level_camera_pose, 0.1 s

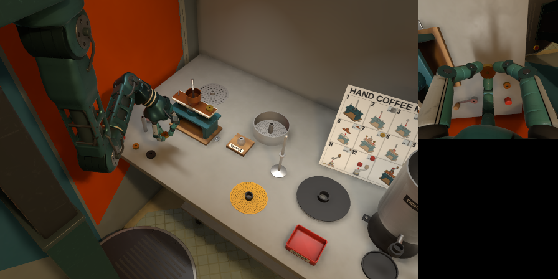R -177 908 826, 8 99 -6, -97 7 -24, 21, tips 0 -19 152, 16 9 152, -16 9 152. Base. Camera 1774, -2 75 66, 100 2 0
R456727456508599494403507476021t500500500i500500500m500500500 B500500500

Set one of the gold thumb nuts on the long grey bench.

R457737448508599494401507485006t500510495i488493494m514492493
